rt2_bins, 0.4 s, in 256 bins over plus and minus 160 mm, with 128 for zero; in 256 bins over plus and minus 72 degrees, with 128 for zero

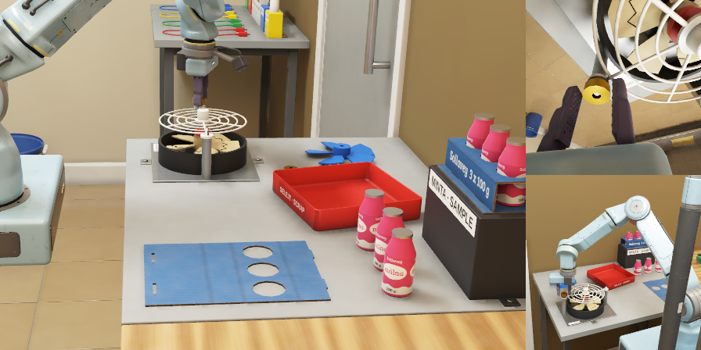R 444 336 108, -1 0 -100, -32 -95 0, 35. Base. Camera 320 -1387 572, 14 93 -34, 99 -14 4

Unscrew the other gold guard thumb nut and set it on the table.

0 120 134 128 128 128 54 130 128 128 128
